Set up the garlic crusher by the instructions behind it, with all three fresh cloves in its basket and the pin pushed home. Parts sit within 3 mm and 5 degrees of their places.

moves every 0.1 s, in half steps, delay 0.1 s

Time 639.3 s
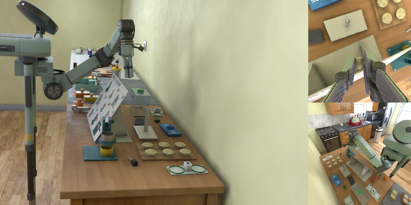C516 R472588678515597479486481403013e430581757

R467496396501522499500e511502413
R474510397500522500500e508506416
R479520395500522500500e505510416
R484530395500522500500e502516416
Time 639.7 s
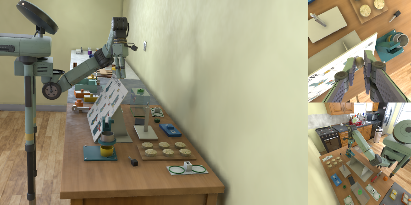C516 R465586656513597479470483406013e432580738

R488540396500524500500
R494546401499524501500
R496550402500524503500
R495554407503524500500
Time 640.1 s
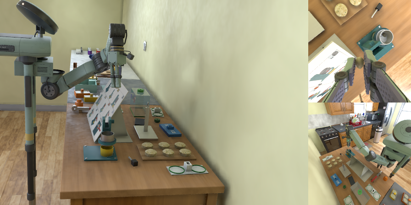C516 R462594634508597478455483412013e432584719

R493558408504528498500
R492560415505532497500
R490564424508534497500
R488564441511534494500
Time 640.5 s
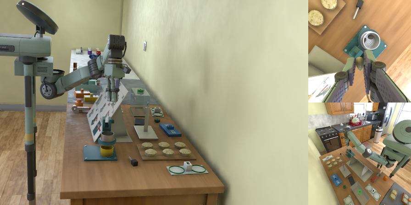C516 R461606615503598480438486423013e428590700

R488560460511534491500
R487560472511534488500
R489562479509532490500
R491556486507522493500
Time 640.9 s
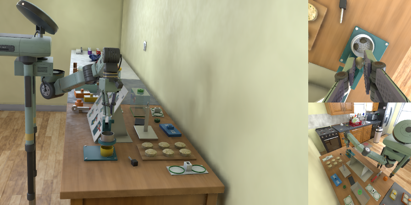C516 R458619605505599488420497440013e425595689

R495548493504512496500
R499530499
hold
hold
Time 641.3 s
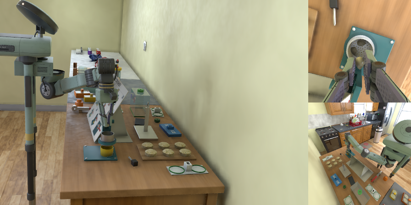C516 R457629603508599491414502449013e427599690

hold
hold
R495514493
R491526486
R491532489
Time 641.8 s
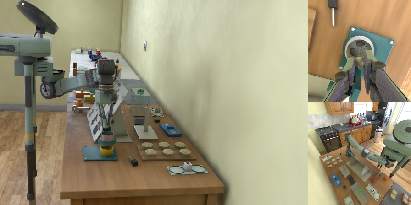C516 R456631602507599490414502449013e428600690

R494524495499500501500
R499514499
hold
hold
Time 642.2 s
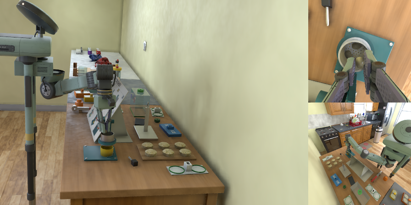C516 R455635601507599490414501449013e429602690

hold
R501500501500500500510
R501500501500500500508
hold
hold
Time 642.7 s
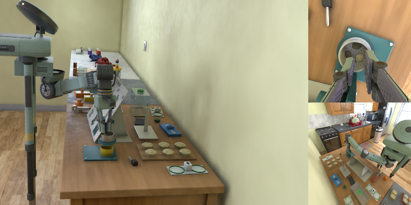C516 R455635601507599490414501449021e429602690

hold
hold
hold
hold
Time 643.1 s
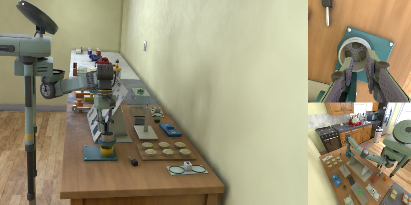C516 R455635601507599490414501449022e429602690

hold
hold
hold
R499498499500500500528
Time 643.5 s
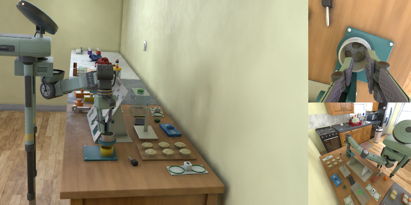C516 R455635601507599490414501449022e429602690

R500480497
R501462496
R500456494
R501464496
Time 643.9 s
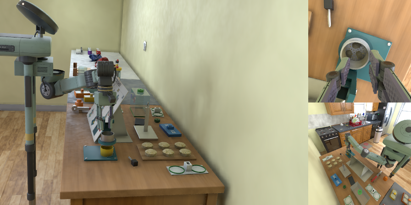C516 R455630601507599490414501449037e427601689

R500480497
hold
hold
hold
B499498500
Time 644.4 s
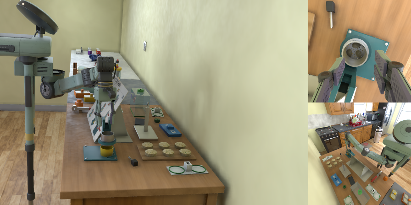C516 R455626600507599490414501449050e424598686

B497494500
R500500500 B494488501
B490481502
B487475502
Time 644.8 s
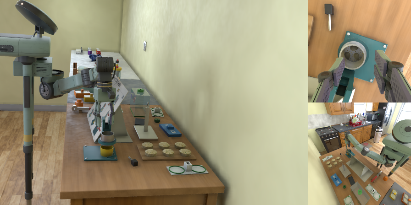C516 R455626597507599490414501449050e423598684

B485470502
B483466502
B481463503
B479460503
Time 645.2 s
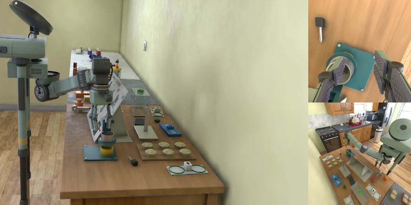C516 R453626584507599490414501448050e421598671

B479458503
B479458503
B479458503
B479459503
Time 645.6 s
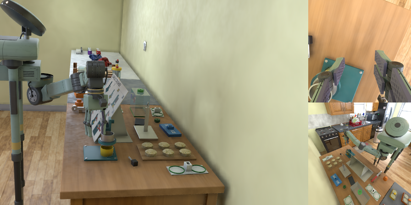C516 R450626566507599490415501448050e417598653

B481462502
B483466502
B485471502
B487475502
